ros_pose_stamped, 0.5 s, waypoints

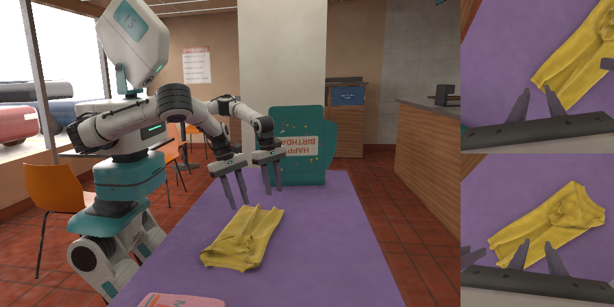R 452 -29 101, 27 -6 -96, -75 -64 -17, 41. L 560 127 96, 13 -3 -99, -75 -66 -8, 40. Base. Camera 644 -1042 529, -20 95 -23, 98 20 -4
right_pose: {position: {x: 0.4521, y: -0.0291, z: 0.1010}, orientation: {x: -0.895, y: 0.424, z: -0.137, w: 0.033}}
right_gripper: {position: 0.0408}
left_pose: {position: {x: 0.5598, y: 0.1273, z: 0.0965}, orientation: {x: -0.909, y: 0.412, z: -0.067, w: 0.016}}
left_gripper: {position: 0.0398}
base: {forward: 0.0000, left: 0.0000, turn_left: 0.000}

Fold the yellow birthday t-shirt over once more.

right_pose: {position: {x: 0.4484, y: 0.0918, z: 0.0738}, orientation: {x: -0.973, y: 0.173, z: -0.154, w: -0.004}}
right_gripper: {position: 0.0438}
left_pose: {position: {x: 0.5771, y: 0.1125, z: 0.0730}, orientation: {x: -0.982, y: 0.170, z: -0.084, w: -0.002}}
left_gripper: {position: 0.0428}
base: {forward: 0.0001, left: 0.0000, turn_left: 0.000}
